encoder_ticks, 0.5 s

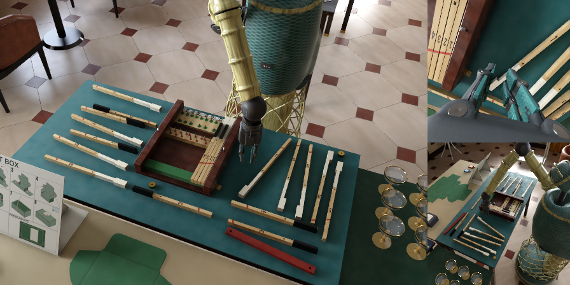R joints 142 -2 28 111 -31 -35 41, 656 25 929, 5 0 -100, -16 99 -1, 25. Torso joints 588. Base. Camera 1642 157 2050, -66 -18 -73, -28 96 2
3663,2028,2372,3314,1693,1651,2511,25,588,0,0,2048

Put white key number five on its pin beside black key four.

3621,1927,2433,3180,1765,1577,2581,26,587,0,0,2048
